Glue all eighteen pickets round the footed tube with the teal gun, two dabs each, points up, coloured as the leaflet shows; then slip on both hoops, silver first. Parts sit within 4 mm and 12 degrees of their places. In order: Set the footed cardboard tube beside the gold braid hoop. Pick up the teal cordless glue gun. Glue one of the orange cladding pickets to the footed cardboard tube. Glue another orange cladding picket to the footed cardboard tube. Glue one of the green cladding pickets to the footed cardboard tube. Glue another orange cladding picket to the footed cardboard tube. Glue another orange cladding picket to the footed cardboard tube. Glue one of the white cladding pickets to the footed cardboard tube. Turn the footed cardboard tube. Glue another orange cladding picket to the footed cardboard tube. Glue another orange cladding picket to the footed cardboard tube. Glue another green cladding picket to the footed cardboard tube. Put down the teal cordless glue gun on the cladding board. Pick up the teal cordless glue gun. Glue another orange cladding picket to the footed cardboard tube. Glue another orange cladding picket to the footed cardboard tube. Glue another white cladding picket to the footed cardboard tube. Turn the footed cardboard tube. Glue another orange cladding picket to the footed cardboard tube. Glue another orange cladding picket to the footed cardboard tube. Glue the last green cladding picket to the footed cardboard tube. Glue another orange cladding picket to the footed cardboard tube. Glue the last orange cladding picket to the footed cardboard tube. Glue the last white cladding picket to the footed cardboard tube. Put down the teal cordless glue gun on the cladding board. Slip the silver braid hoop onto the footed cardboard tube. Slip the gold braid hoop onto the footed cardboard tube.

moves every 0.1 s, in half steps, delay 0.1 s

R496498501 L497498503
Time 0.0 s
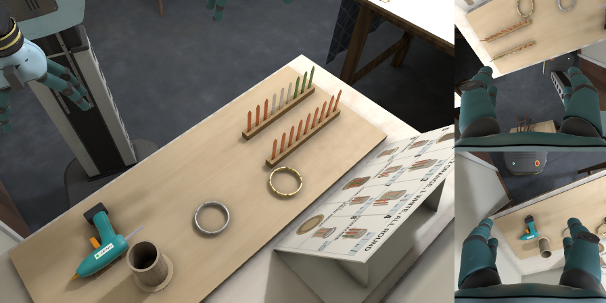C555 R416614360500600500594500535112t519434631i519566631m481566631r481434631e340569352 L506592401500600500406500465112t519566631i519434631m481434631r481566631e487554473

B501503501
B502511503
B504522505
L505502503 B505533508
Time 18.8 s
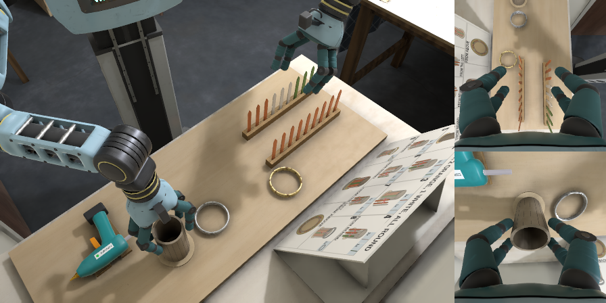C555 R466661322516598486576497564053t519466631i519535631m481535631r481465631e386611358 L532632395458584465436500576074t519546631i519455632m481455632r481545631e553595491

Rt500510499i500485498m500485498r500515498
Rt500500501i500499500m500499500r500501500
Rt500503500i500494500m500494500r500505500
Rt500507499i500489498m500489498r500511498
Rt500509499i500487498m500486498r500513498
hold
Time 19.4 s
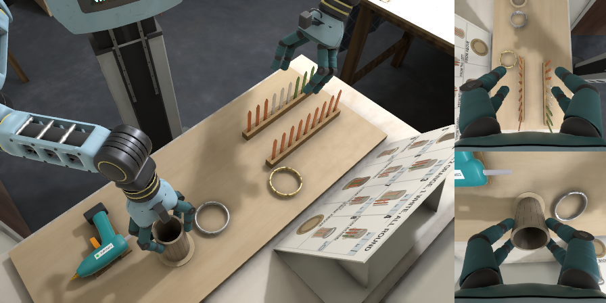C555 R466661322516598486576497564045t519469631i519530631m481531631r481469631e386611358 L532632395458584465436500576074t519546631i519455632m481455632r481545631e553595491

hold
Rt500507499i500489498m500488498r500511498
Rt500506499i500490498m500490498r500510498
Rt500505499i500491499m500491499r500509499
R499496502i500492499m500492499r500508499
R499480502
R505462505m500491498
R530450516
R560452529
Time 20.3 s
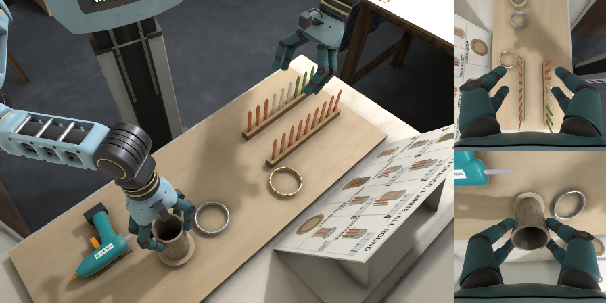C555 R467657322516598486577497564046t519469631i519531631m481531631r481469631e388610358 L532632395458584465436500576074t519546631i519455632m481455632r481545631e553595491

R588468541
R602484550i500491498r500509498
R609494553
R611496554m500490498
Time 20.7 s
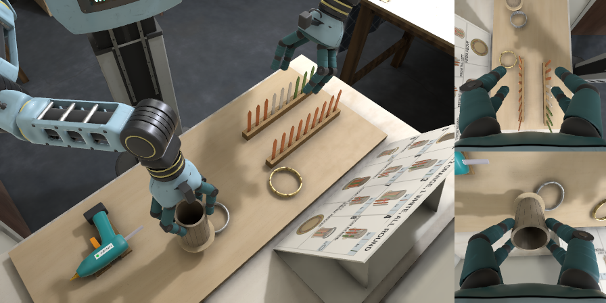C555 R482653329515598486576497564046t519469631i519531631m481531631r481469631e403607360 L532632395458584465435500576074t519546631i519455632m481455632r481545631e553595491

R611496554500500498500t500506499
R609500555
R598516549i500490498r500510498
R581534541
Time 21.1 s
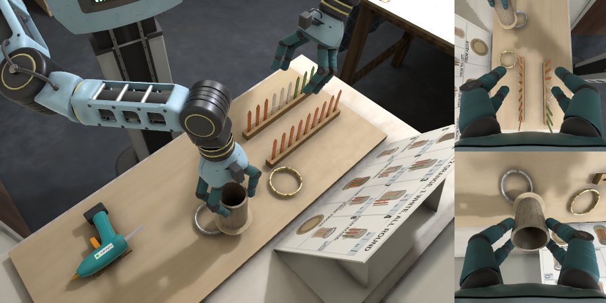C555 R499652336515598487577497564045t519469631i519531631m481531631r481469631e417604367 L532632395458584465436500576074t519546631i519455632m481455632r481545631e553595491

R549544526
R521544512
R503530503
Rt499505499i500493499m500493499r500507499
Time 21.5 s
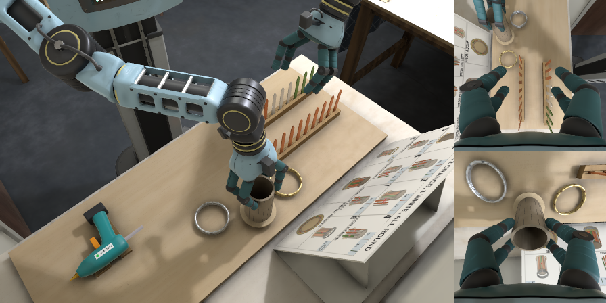C555 R511659342515598487577497564045t519469631i519531631m481531631r481469631e430602377 L532632395458584465435500576074t519546631i519455632m481455632r481545631e553595491

Rt500502500i500498500m500498500r500502500
Rt500499500i500501500m500501500r500499500
Rt500497500i500503500m500503500r500497500
Rt500495500i500505500m500505500r500495500
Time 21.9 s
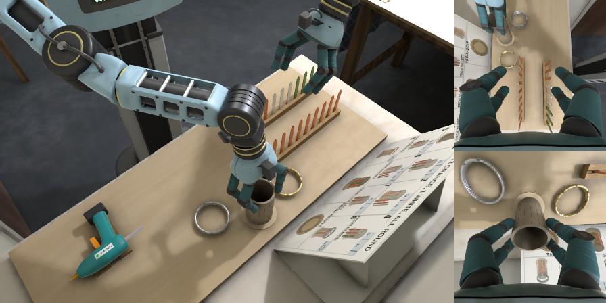C555 R511661342516598486576497564048t519468631i519532631m481532631r481468631e430603378 L532632395458584465436500576074t519546631i519455632m481455632r481545631e553595491

Rt500485500i500515500m500515500r500485500
Rt500488500i500513500m500512500r500487500
Ri500509500r500491500
Ri500503500r500497500
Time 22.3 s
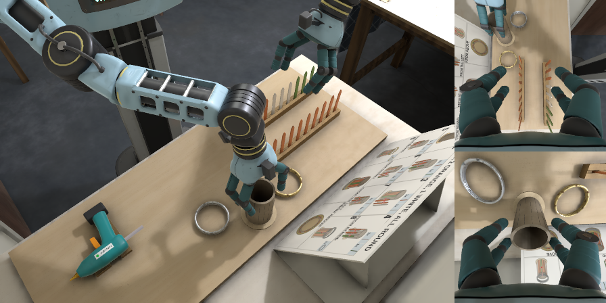C555 R511661342516598486576496564071t519456631i519543631m481543631r481457631e430603378 L532632395458584465435500576074t519546631i519455632m481455632r481545631e553595491

Rm500501500
R494494501
R494476501
R492450502
R484422500503500503500
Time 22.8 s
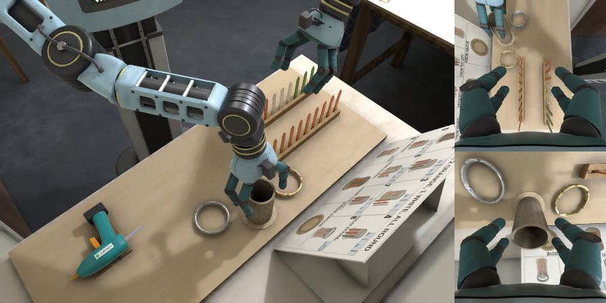C555 R511660341516598486577496564075t519454631i519546631m481546631r481454631e430603377 L532632395458584465436500576074t519546631i519455632m481455632r481545631e553595491

R467410497507498504500
R432430491510498508500
R402460484510498508500
R380490479511500510500
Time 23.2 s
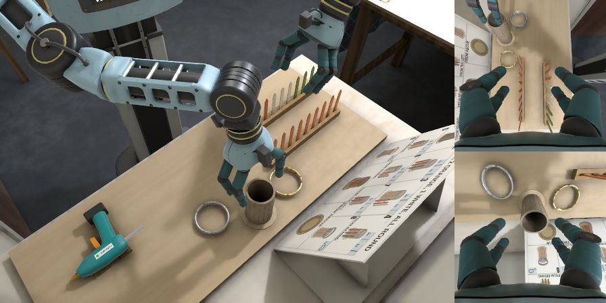C555 R504646341514599490576496565075t519454631i519546631m481546631r481454631e421599369 L532632395458584465436500576074t519546631i519455632m481455632r481545631e553595491

R372508478512500509500
R372514480513500511500
R372516480513498511500
R374514480513498511500
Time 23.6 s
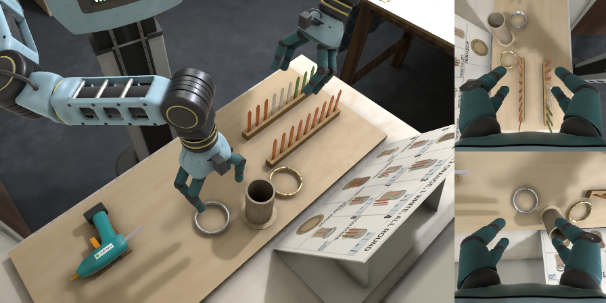C555 R486646337510599495576496565075t519454631i519546631m481546631r481454631e407603361 L531632395458584465436500576074t519546631i519455632m481455632r481545631e553595491

R374516480513498511500 L496498501
R374516478513498511500e413520487 L485498495
R372516478513500511500 L473500490
R372516478513500511500 L459500483
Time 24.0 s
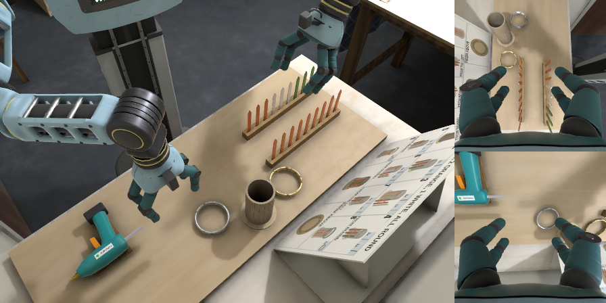C555 R462649333503600502576496565075t519454631i519546631m481546631r481454631e387608357 L531632394458584465435500576074t519546631i519455632m481455632r481545631e554595490

R374516478513500511500 L448500477
R376516479512498509500 L443500474
R382516480512498509500 L443500476
R400512484510498508500 L452500480500502498500
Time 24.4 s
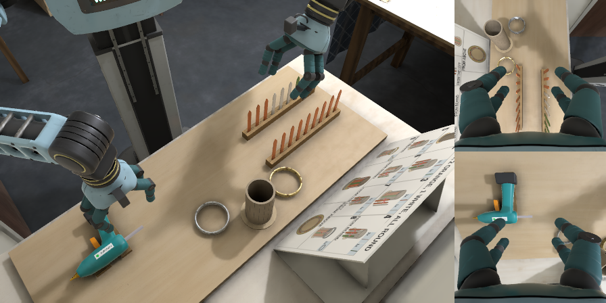C555 R441652330498600509576496565075t519454631i519546631m481546631r481454631e372609358 L522633390458584465435500576074t519546631i519455632m481455632r481545631e554599484

R422510489508500506500 L464498486
R454504494 L478498493
R477502499503500503500
R494500501 L496500501
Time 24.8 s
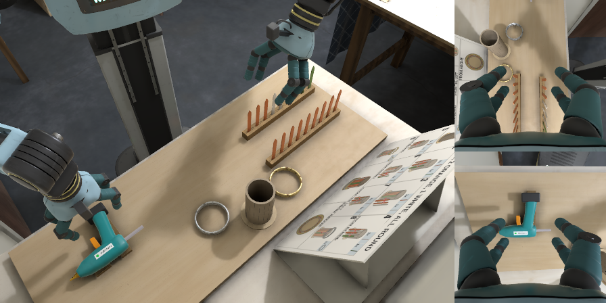C555 R428653328495599513576495565075t519454631i519546631m481546631r481454631e365608359 L517633388459584465436500577074t519546631i519455632m481455632r481545631e554601481

hold
hold
hold
hold
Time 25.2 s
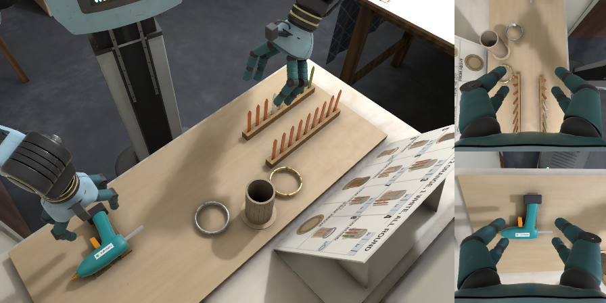C555 R428654328494599513575496566075t519454631i519546631m481546631r481454631e366608359 L516633388459584465436500577074t519546631i519455632m481455632r481545631e554601481

R497516503 L501518487500498500500t500488500i500511500m500511500r500488500
R495536505 L505538468
R494558508 L508566447t500489500i500511499m500511499r500488500
R494566508498500500500 L511580434500498500500t500488500i500511499m500511499r500488500
R496564509 L510580436500496500500t500488500i500512500m500512500r500488500
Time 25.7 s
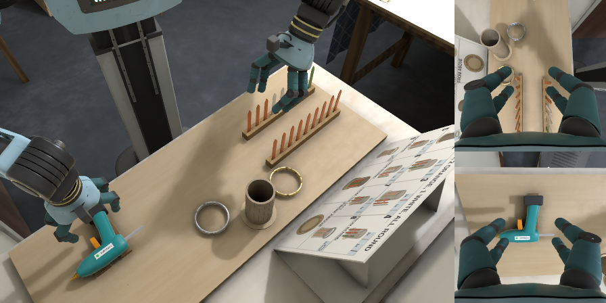C555 R428660328494599513575496566075t519454631i519546631m481546631r481454631e365611360 L518640382458584465436500577051t519533631i519466631m481466631r481534631e554606474

R496550507 L508568447t500488500i500512500m500512500r500488500e489530453
R496530507 L505542468t500488500i500512500m500512500r500488500
R497512505 L503520485t500494500i500507500m500507500r500495500
Lt500495500i500505500m500505500r500495500
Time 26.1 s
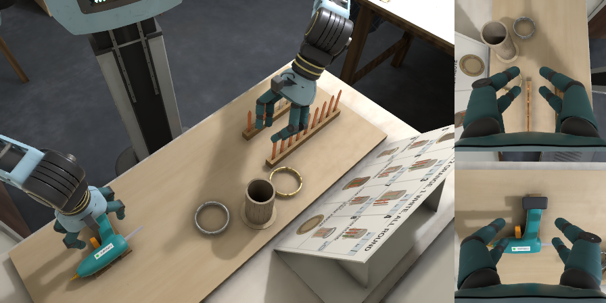C555 R427668329494599513575496566075t519454631i519546631m481546631r481454631e364613361 L519650373458584465435499576025t519520631i519478631m481478631r481521631e552610468

Lt500498499i500502499m500502499r500498499
Lt500494498i500508498m500508498r500492498
Lt500499500i500503500m500503500r500497500
Lt500497499i500505499m500505499r500495499
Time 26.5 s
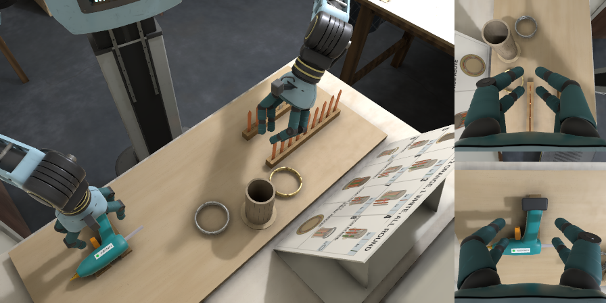C555 R427669329494599513575496566075t519454631i519546631m481546631r481454631e364614361 L519651372459584465434500576014t519514631i519484630m481484630r481516630e552610468

R499502502 Lt500502501i500499501m500499501r500501501
R499520502
R498542500
R498554500
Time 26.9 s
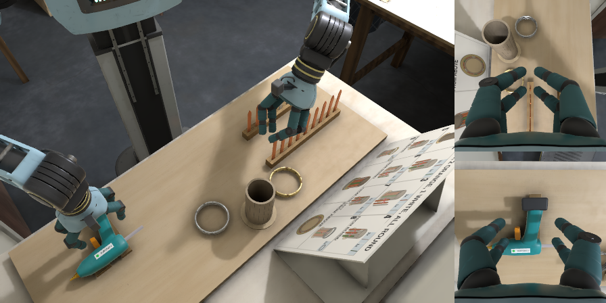C555 R427669329494599513575496566075t519454631i519546631m481546631r481454631e364614361 L519651372459584464434500575012t519514631i519486631m481486631r481514631e552610468

R498554500
R498536500
hold
R499504502
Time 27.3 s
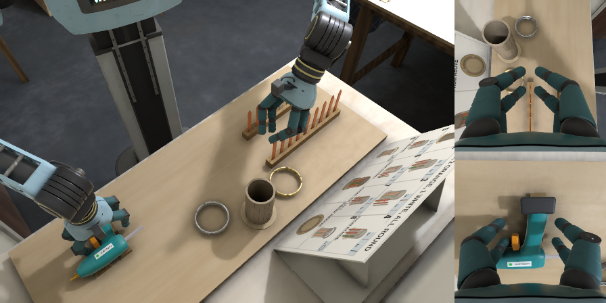C555 R427679329494599513575496566075t519454631i519546631m481546631r481454631e365617362 L519651372459584464434500575013t519515631i519485631m481485631r481515631e552610468

hold
hold
R499500502
R499502502t500505500i500496500m500495500r500505500
hold
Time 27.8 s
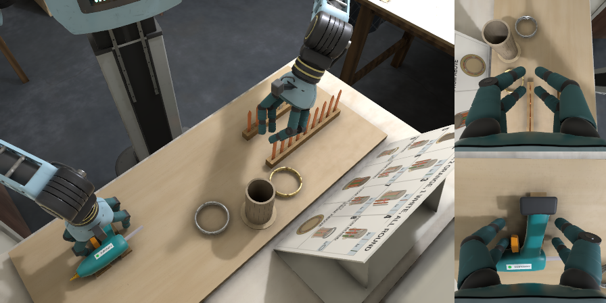C555 R427679329494599513575496566075t519454631i519546631m481546631r481454631e365617362 L519651372459584464434500575013t519515631i519485631m481485631r481515631e552610468

R499502502t500505500i500496500
Rt500505500i500496500m500495500r500505500
Rt500505500i500496500m500495500r500505500
Rt500505500i500496500m500495500r500505500
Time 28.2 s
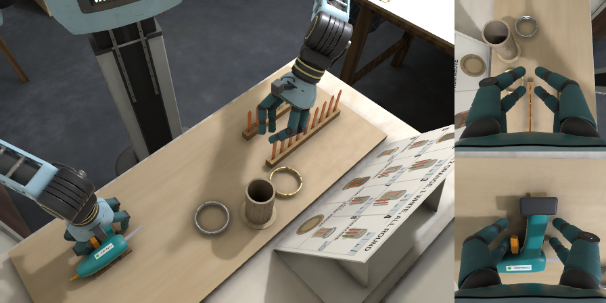C555 R427680329494599513575496566065t519460631i519542631m481541631r481459631e365617362 L519651372459584464434500575013t519515631i519485631m481485631r481515631e552610468

Rt500505500i500495500m500495500r500505500
Rt500505500i500495500m500495500r500505500
Rt500505500i500495500m500495500r500500499
Rt500505500i500495500m500495500r500499500
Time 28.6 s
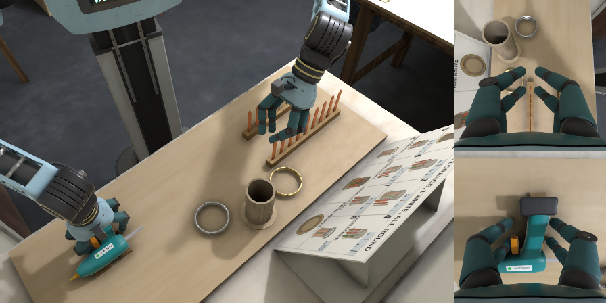C555 R427680329494599513575496566054t519467631i519537631m481535631r481464631e365617362 L519651372459584464434500575013t519515631i519485631m481485631r481515631e552610468

Rt500505500i500495500m500495500
Rt500505500i500499500m500495500
Rt500505500m500495500
Rt500505500m500499500
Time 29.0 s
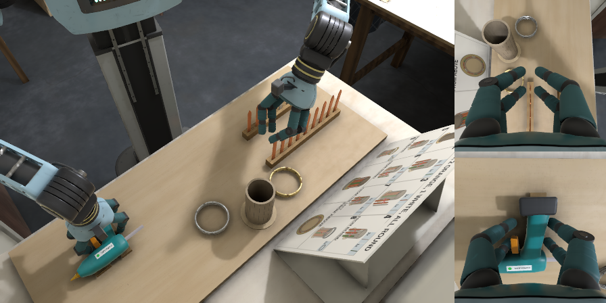C555 R427680329494599513575496566043t519473631i519533632m481530631r481463631e365617362 L519651372459584464434500575013t519515631i519485631m481485631r481515631e552610468

Rt500505500
Rt500505500
Rt500505500
Rt500505500
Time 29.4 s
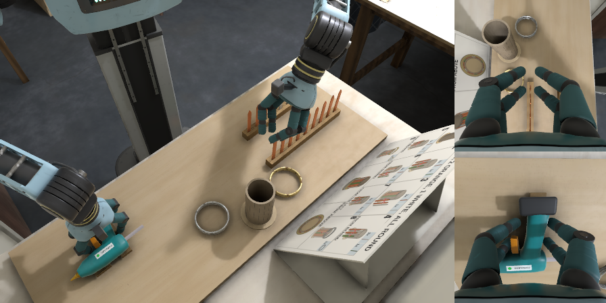C555 R427680329494599513575496566038t519480631i519533631m481530632r481463631e365617362 L519651372459584464434500575013t519515631i519485631m481485631r481515631e552610468

Rt500505500
Rt500505500
Rt500505500
Rt500501499i500497499m500497499r500502499
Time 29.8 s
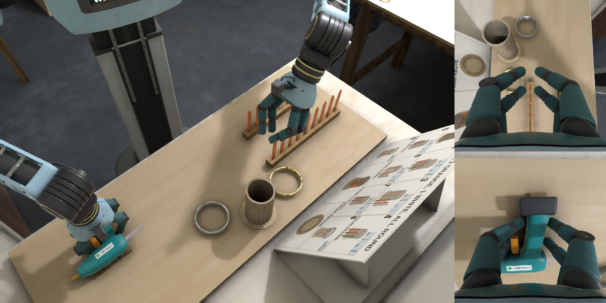C555 R427680329494599513575496566032t519485631i519533631m481530632r481463631e365617362 L519651372459584464434500575013t519515631i519485631m481485631r481515631e552610468

Rt500503498i500491498m500491498r500508499
Rt500504498i500489498m500489498r500509499
Ri500491499
Ri500492499
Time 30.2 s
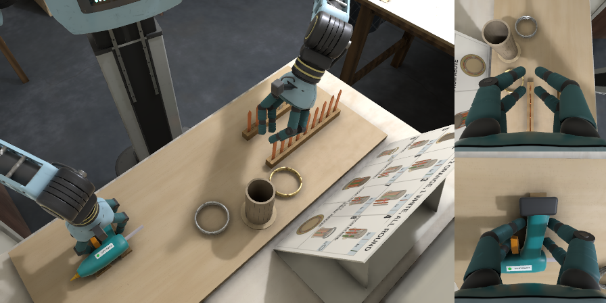C555 R427680329494599513575496566030t519486631i519531631m481529631r481465631e365617362 L519651372459584464434500575013t519515631i519485631m481485631r481515631e552610468

R498498500500498500500i500493499m500491498
R498492500500486500500
R499486502500470500500
R499480502500460500500
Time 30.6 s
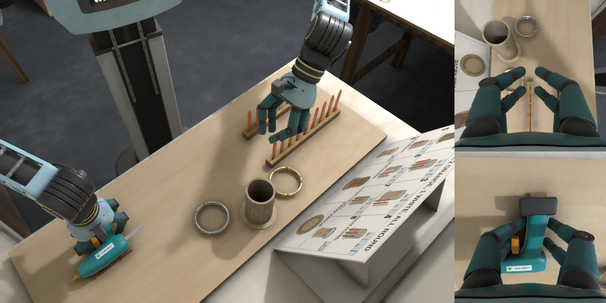C555 R427679329493599513573496569030t519485631i519531631m481528631r481465631e365617362 L519651372459584464434500575013t519515631i519485631m481485631r481515631e552610468

R499478502500456500500
R500476502500454500500
R500476502500454500500
R502476501500454500500
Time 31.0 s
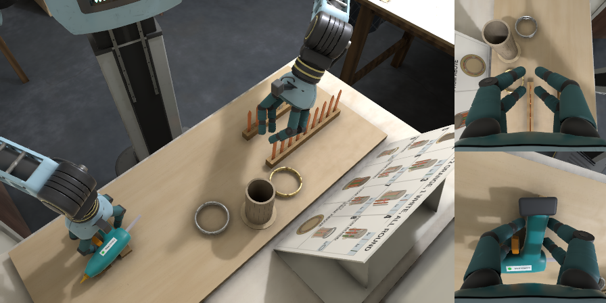C555 R427676329491599511555496583030t519485631i519531631m481528631r481466631e366615361 L519651372459584464434500575013t519515631i519485631m481485631r481515631e552610468

R502478501498456500500
R502480501500456500500
R504480501500454500500
R506480501500454500500
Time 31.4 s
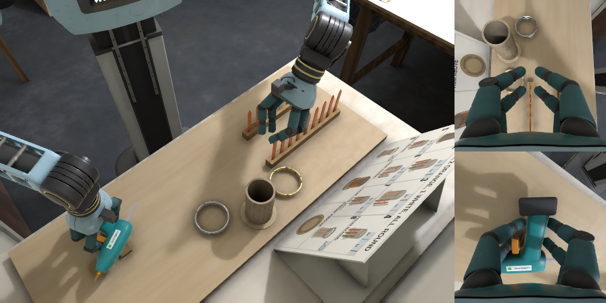C555 R428673329488599507527496596030t519485631i519531631m481528631r481465631e366613360 L519651372459584464434500575013t519515631i519485631m481485631r481515631e552610468

R510480500500454500500
R513484501500456500500
R514486499500456500500
R516490498498456499500
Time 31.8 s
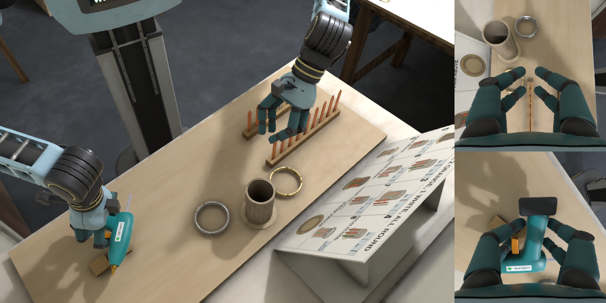C555 R430670329486599504500496600030t519485631i519531631m481528631r481466631e368612359 L519651372459584464434500575013t519515631i519485631m481485631r481515631e552610468

R516492498498454499500
R518494500500454498500
R518496500500454500500
R518498498500456500500
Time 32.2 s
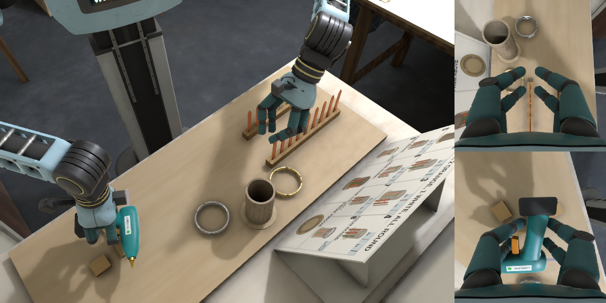C555 R432669328486599500476497597030t519485631i519531631m481528631r481466631e370611359 L519651372459584464434500575013t519515631i519485631m481485631r481515631e552610468

R516500498500456500500
R516500498500456498500
R516500498500454498500
R518500498500454498500
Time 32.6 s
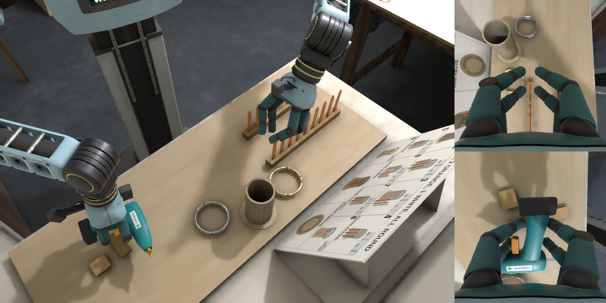C555 R436669328486599497451496587030t519485631i519531631m481528631r481466631e372610358 L519651372459584464434500575013t519515631i519485631m481485631r481515631e552610468

R518502498498454500500
R518502498498454500500
R516502500500456500500
R516502500500456498500
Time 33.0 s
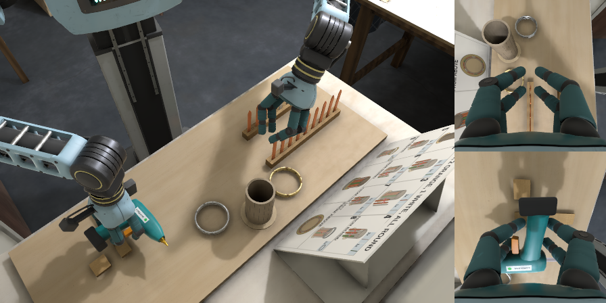C555 R439670327487599492429496570030t519485631i519531631m481528631r481466631e374610358 L519651372459584464434500575013t519515631i519485631m481485631r481515631e552610468

R516502498500456498500
R516502498500454498500
R516500498500454500500
R516500498500454500500
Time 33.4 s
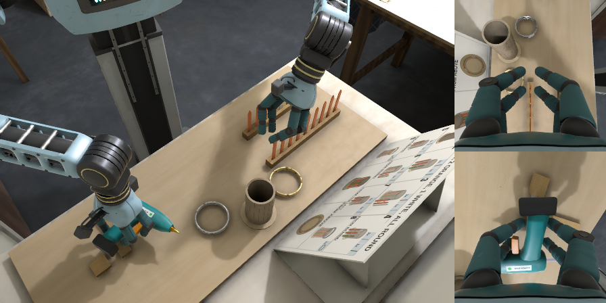C555 R443671326490599489411496545030t519485631i519531631m481528631r481466631e376609357 L519651372459584464434500575013t519515631i519485631m481485631r481515631e552610468

R516500498500458498500
R510500500500470498500
hold
hold
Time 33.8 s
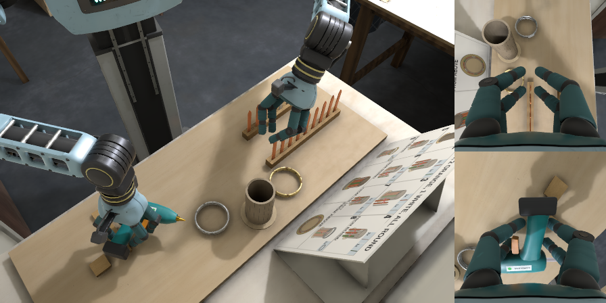C555 R445671325493599488403497525030t519485631i519531631m481528631r481466631e376609357 L519651372459584464434500575013t519515631i519485631m481485631r481515631e552610468

hold
R520496508
R544494514502500500500
R577492521503500497500
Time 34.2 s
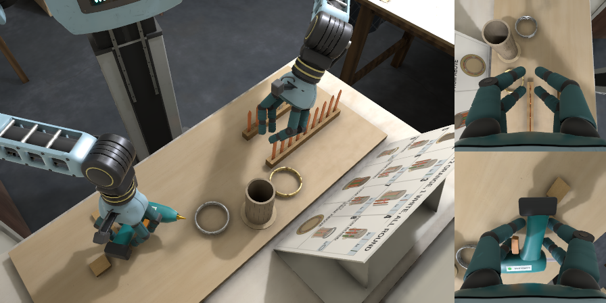C555 R446671326494599487403497523030t519485631i519531631m481528631r481466631e377609357 L519651372459584464434500575013t519515631i519485631m481485631r481515631e552610468

R599490526503502497500
R610488530503502495500
R608488530503502497500
R591490528
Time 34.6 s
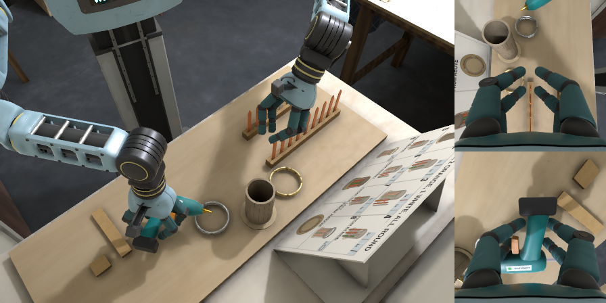C555 R464670330495599490403497524030t519485631i519531631m481528631r481466631e396609359 L519651372459584464434500575013t519515631i519485631m481485631r481515631e552610468

R569494523
R540496513
hold
hold
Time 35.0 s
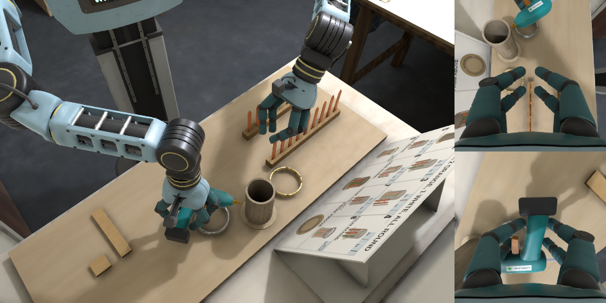C555 R475669333495599491403497524030t519485631i519531631m481528631r481466631e405608361 L520651373459584464434500575013t519515631i519485631m481485631r481515631e552610468

hold
R496498501500500498500
hold
hold
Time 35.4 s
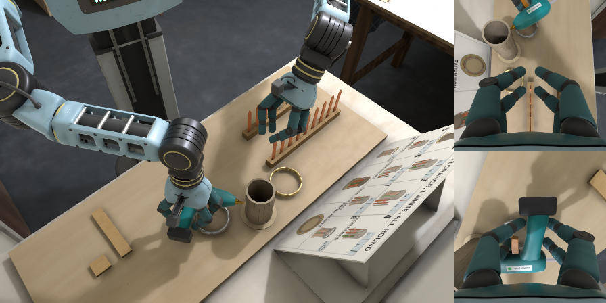C555 R476669333495599491403498524030t519485631i519531631m481528631r481466631e405608362 L519651372459584464434500575013t519515631i519485631m481485631r481515631e552610468

Rt500506498i500491499m500490498r500508499
Rt500510496i500484497m500484496r500515497
Rt500511495i500482496m500481495r500517497
hold
